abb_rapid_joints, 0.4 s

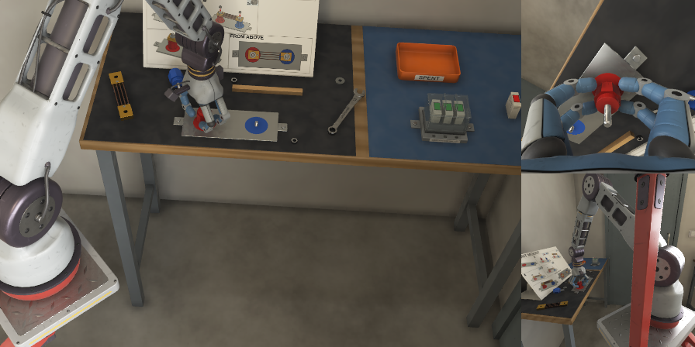R joints -17 40 112 0 28 -71, 756 147 870, 0 0 -100, 3 100 0, 27, tips 19 -22 131, 18 22 130, -18 21 131, -18 -22 131. Torso joints 452. Base. Camera 115 -784 2095, 41 46 -78, 77 -63 3
MoveAbsJ [-16.6,39.6,112.0,0.0,28.3,-71.4], vmax, fine, tool0;
g_MoveTo 27.2;
Set_thumb [18.7,-21.6,130.6];
Set_index [18.4,21.6,130.5];
Set_middle [-18.4,21.3,130.5];
Set_ring [-18.4,-21.9,130.5];
Set_torso [451.6];
Set_base [0.0,0.0,0.0];

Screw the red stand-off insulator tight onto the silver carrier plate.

MoveAbsJ [-16.5,39.6,112.0,0.1,28.3,-95.5], vmax, fine, tool0;
g_MoveTo 13.4;
Set_thumb [18.7,-16.0,130.6];
Set_index [18.4,13.7,130.5];
Set_middle [-18.4,16.5,130.6];
Set_ring [-18.4,-14.0,130.6];
